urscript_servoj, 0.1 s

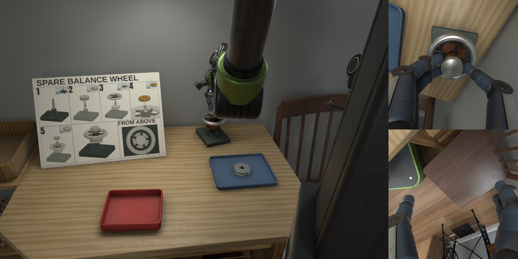R joints -20 38 40 14 -116 22, 566 -20 120, 0 0 -100, 100 0 0, 126, tips 0 -75 146, 12 74 147, -12 74 147. L joints 19 18 74 -21 -58 -146, 595 433 124, -1 0 -100, 68 73 -1, 31, tips 0 24 146, 12 -24 147, -12 -24 147. Torso joints 721. Base. Camera -332 151 640, 79 31 -53, 37 -93 2
servoj([-0.3457, 0.6688, 0.6941, 0.2432, -2.0193, 0.3770]) # right
rq_move(0) # right
set_thumb([0.000, -0.075, 0.146]) # right
set_index([0.012, 0.074, 0.147]) # right
set_middle([-0.012, 0.074, 0.147]) # right
servoj([0.3279, 0.3098, 1.2922, -0.3730, -1.0072, -2.5487]) # left
rq_move(193) # left
set_thumb([0.000, 0.024, 0.146]) # left
set_index([0.012, -0.024, 0.147]) # left
set_middle([-0.012, -0.024, 0.147]) # left
set_torso([0.721])
set_base([0.000, 0.000, 0.0000])

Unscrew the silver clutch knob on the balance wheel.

servoj([-0.3454, 0.6715, 0.6883, 0.2426, -2.0165, 0.3759]) # right
servoj([0.2903, 0.3637, 1.2114, -0.5931, -1.1910, -2.0758]) # left
rq_move(225) # left
set_thumb([0.000, 0.013, 0.142]) # left
set_index([0.012, -0.016, 0.144]) # left
set_middle([-0.012, -0.015, 0.144]) # left
set_base([0.000, 0.000, -0.0001])
